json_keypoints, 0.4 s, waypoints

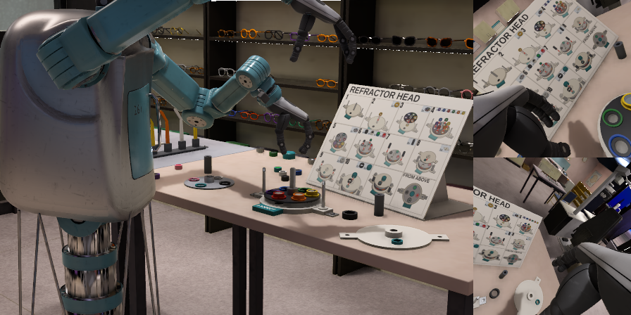R 525 13 1230, 0 0 -100, 100 0 0, 96, tips 15 -12 123, 21 106 124, 4 106 125. L 463 264 978, 0 0 -100, -92 -38 0, 36, tips 15 -21 125, 24 -72 126, 7 -72 125. Base. Camera 504 -1558 1340, -10 97 -21, 99 10 0
{"right": {"points": [525.5, 12.7, 1350.3, 467.5, 12.9, 1230.3, 583.5, 12.8, 1230.3], "thumb": [15.0, -12.0, 123.1], "index": [21.2, 105.6, 124.3], "middle": [4.0, 106.3, 125.3]}, "left": {"points": [462.5, 263.8, 1098.3, 436.9, 252.9, 978.3, 488.7, 274.3, 978.4], "thumb": [14.8, -21.3, 124.5], "index": [24.3, -72.4, 125.7], "middle": [6.6, -72.4, 125.4]}, "base": [0.0, 0.0, 0.000]}

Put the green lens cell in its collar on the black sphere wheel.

{"right": {"points": [525.3, 13.2, 1350.2, 467.3, 13.2, 1230.2, 583.3, 13.1, 1230.2]}, "left": {"points": [418.5, 418.7, 1076.6, 392.7, 406.8, 956.6, 443.9, 430.5, 956.5], "thumb": [14.9, -20.7, 124.5], "index": [24.3, -72.0, 125.7], "middle": [6.6, -72.5, 125.4]}, "base": [0.1, 0.0, 0.000]}
